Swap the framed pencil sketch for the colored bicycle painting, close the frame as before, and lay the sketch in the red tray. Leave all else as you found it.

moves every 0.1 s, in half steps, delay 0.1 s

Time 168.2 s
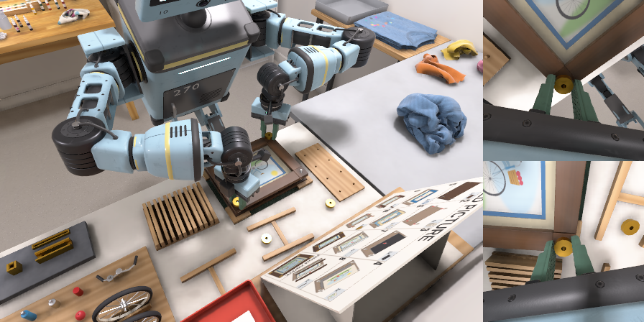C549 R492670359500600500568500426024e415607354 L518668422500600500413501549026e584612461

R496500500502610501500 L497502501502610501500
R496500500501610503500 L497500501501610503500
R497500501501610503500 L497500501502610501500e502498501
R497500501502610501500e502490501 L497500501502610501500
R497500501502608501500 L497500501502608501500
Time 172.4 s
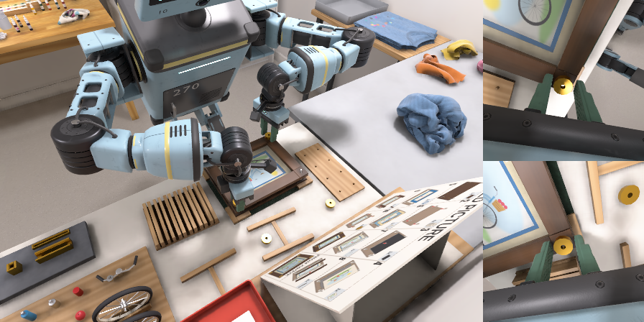C549 R492669359500600500548500412033e415606354 L518668422500600499428500569033e584612461

R498500499500390500500e500500500 L500500500500390500500
R500500500500390500500 L500500500500392500500
R502500501500392500500 L500500500500392500500e500496500
R500500500500392500500 L500500500500390500500
R500498500501390498500e498504499 L500500500500390500500
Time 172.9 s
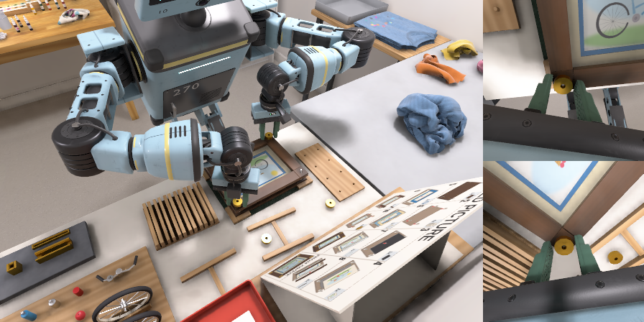C549 R492670359499600500600501497033e415608354 L518668422500600500404500472033e584612461

R500500500501390498500 L500500500500392500500e502500501
R500500500498390499500 L500500500500392500500
R500500500498390499500 L500500500500390500500
R500502500500398500500e500502500 L500502500501398498500e501498498
R501500498500438500500 L500500500501436498500
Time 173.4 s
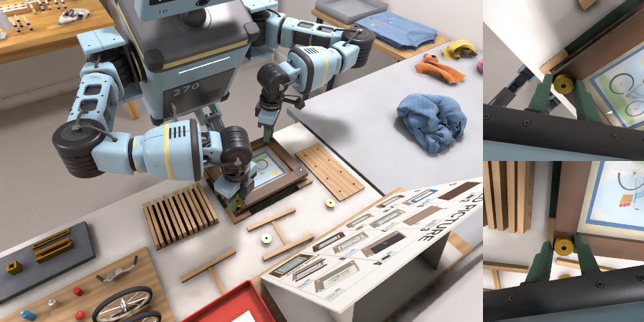C549 R492669359500600500552500585033e414609354 L517668422500600500476500403033e584613461

R500500500500488500487 L500498500500486500487
R500500500500544500500 L500500500500544500500
R500500500500588500500e500496500 L500500500500588500500
R500500500500606500500 L500500500499608502500
R498500499500610500500 L500500500499610502500e501496503
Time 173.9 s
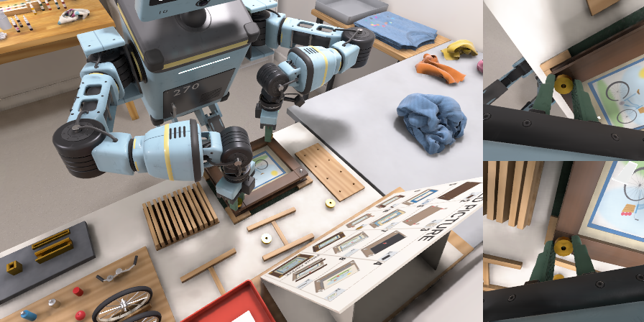C549 R492670359500600500566500575025e415608354 L518668422501600500460500408026e584612460

R498500499500610500492e500496500 L500500500500610500500
R498498499500610500500 L500500500500610500490
R498498499502610501500e502490501 L500500500500608500500
R498498499502610501500 L500500500500608500500
R498498499499610502500 L498500499500610500500
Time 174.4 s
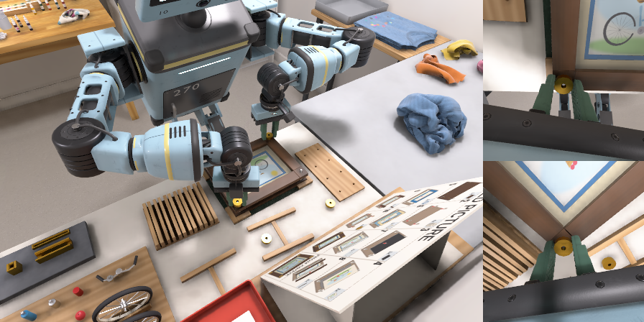C549 R492670359500600500600500490025e414607354 L518668422500600499402500478026e584612461

R498498499501610503500 L498500499500610500500
R498498499501608503500e503492499 L498500499502610501500e500496500
R498498499501608503500 L498500499502610501500
R498498499502610501500 L498500499500610500500
R498498499500610500500e497490501 L497500501500610500500e502498501
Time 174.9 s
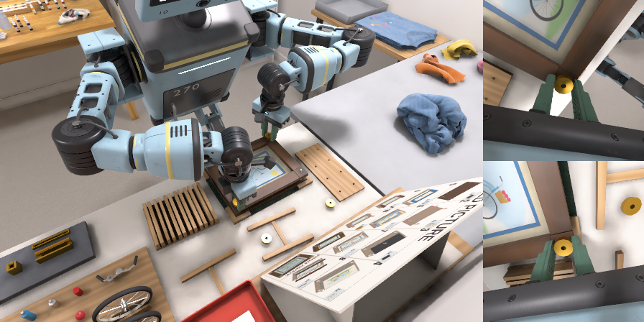C549 R492670359500600500532500405025e415607354 L518668422500600500440500580026e584612461

R497498501500610500500 L497500501502610501500
R497498501502610501500 L497500501502610501500
R497498501502610501500e502490501 L497500501502610501500
R497498501502610501500 L497500501502610501500
R497498501502610501500 L497500501502608501500e498496496
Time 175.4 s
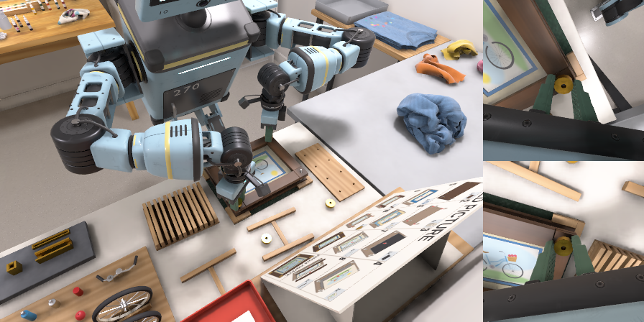C549 R492670359500600500442500419025e415605354 L518668422500600500530500595026e584612461

R497498501502610501500 L497500501502608501500
R499498502501608503500e503490502 L497500501502610501500
R499498502501608503500 L499500502502610501500
R499498502500610500500 L499500502500610500500
R499498502500610500500e497490501 L499500502500610500500
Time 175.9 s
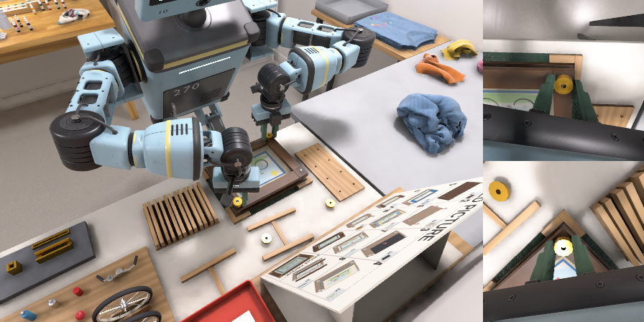C549 R492670359500600500400500509025e415603354 L518668422500600500598500522026e584612461

R500498500500610500500 L499500502500610500500
R500498500500602500500 L499500502500602500500e500494500
R500498500500564500500 L499500502502564501500
hold
hold
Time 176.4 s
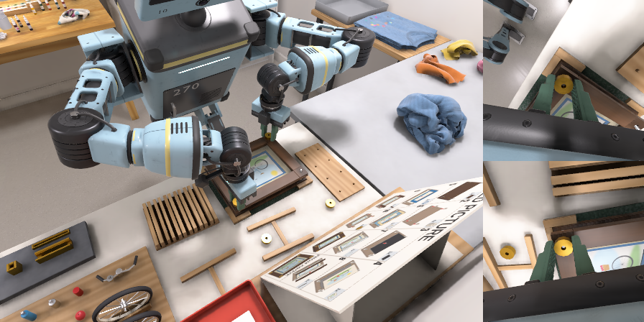C549 R492670359501600500446500584025e415602354 L518668422500600500578500437026e584612461

L499498502500500500500
hold
R500498500500496500514 L500498500500494500515
R500498500500458500508 L500498500500458500507
R500498500500414500500e498504499 L500500500500416500500
R500502500500396500500 L500500500500394500500e500498500
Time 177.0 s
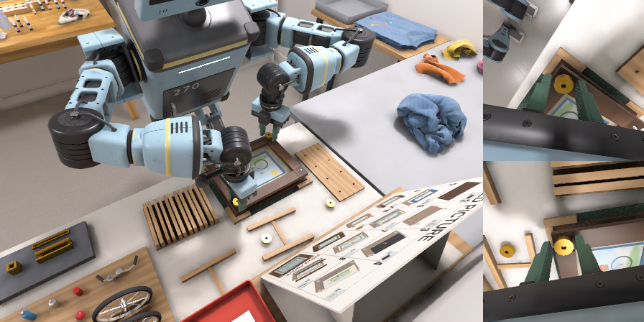C549 R492669359501600500436501577033e415602354 L517668422500600500585500447040e584612461

R500500500500392500500 L500500500500390500500
R500500500500390500500 L500500500500390500500
R497502501500390500500e500506500 L500502500500390500500e500498500
R498500499500390500500 L501500498500392500500
R500498500500390500500 L500498500500392500500
